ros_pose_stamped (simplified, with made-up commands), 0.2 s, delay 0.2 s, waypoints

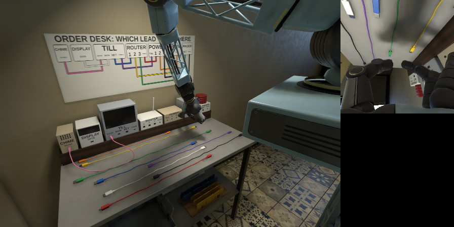R 623 -205 920, 4 -48 -88, 100 -3 6, 19, tips 0 -22 158, 30 125 157, 0 20 160, -30 125 157. Base. Camera 67 530 1366, 68 -62 -40, -68 -73 -2
pose: {position: {x: 0.6228, y: -0.2054, z: 0.9199}, orientation: {x: 0.699, y: 0.670, z: -0.157, w: 0.193}}
gripper: {position: 0.0190}
thumb: {thumb_x: 0.0000, thumb_y: -0.0221, thumb_z: 0.1575}
index: {index_x: 0.0303, index_y: 0.1250, index_z: 0.1566}
middle: {middle_x: 0.0000, middle_y: 0.0202, middle_z: 0.1603}
ring: {ring_x: -0.0303, ring_y: 0.1250, ring_z: 0.1567}
base: {forward: 0.0000, left: 0.0000, turn_left: 0.000}

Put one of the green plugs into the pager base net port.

pose: {position: {x: 0.6058, y: -0.2929, z: 0.8935}, orientation: {x: 0.704, y: 0.665, z: -0.159, w: 0.193}}
gripper: {position: 0.0192}
thumb: {thumb_x: 0.0000, thumb_y: -0.0236, thumb_z: 0.1576}
index: {index_x: 0.0303, index_y: 0.1258, index_z: 0.1558}
middle: {middle_x: 0.0000, middle_y: 0.0209, middle_z: 0.1603}
ring: {ring_x: -0.0303, ring_y: 0.1249, ring_z: 0.1568}
